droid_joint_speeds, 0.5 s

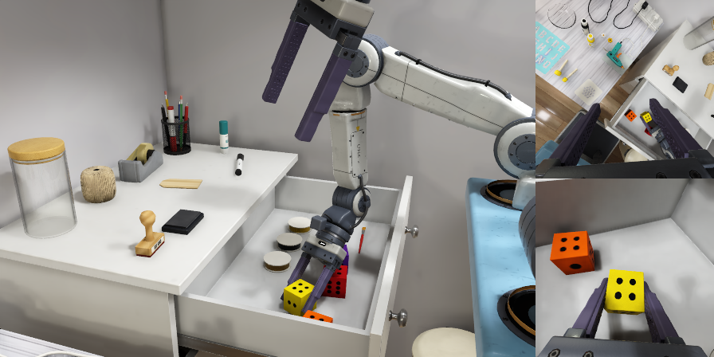R joints 10 62 124 111 47 -8, 662 -85 23, 31 64 -71, 90 -43 0, 47. L joints 2 -18 110 0 64 -136, 601 194 489, 39 1 -92, 67 -69 27, 80. Torso joints 667. Camera 443 724 622, 31 -88 -37, -95 -33 0

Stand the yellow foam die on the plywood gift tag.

[0.00, -0.21, 0.11, -0.09, -0.03, 0.13, 0.51, 0.00, 0.00, 0.00, 0.00, 0.00, 0.00, 0.00, 0.000]
